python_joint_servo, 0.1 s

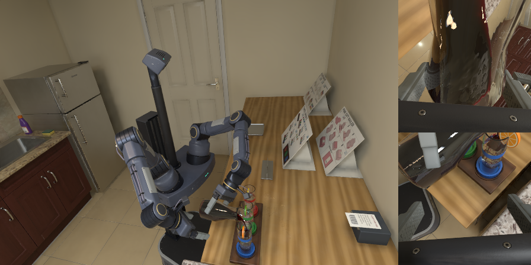R joints 28 20 -9 89 28 73 -117, 451 -365 231, 24 61 -76, 93 -36 0, 110. L joints -14 68 39 68 -9 51 27, 445 -245 192, -28 -68 -68, -11 -68 72, 87. Torso joints 569. Base. Camera 908 -803 991, -57 67 -48, 80 59 -13
right.servo_j([0.492, 0.354, -0.165, 1.549, 0.484, 1.277, -2.042])
right.gripper.move(0.110)
left.servo_j([-0.241, 1.188, 0.689, 1.194, -0.154, 0.897, 0.472])
left.gripper.move(0.087)
torso.move(0.569)
base.move(0.000, 0.000, 0.000)

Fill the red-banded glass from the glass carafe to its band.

left.servo_j([-0.241, 1.184, 0.689, 1.194, -0.153, 0.902, 0.474])
left.gripper.move(0.077)
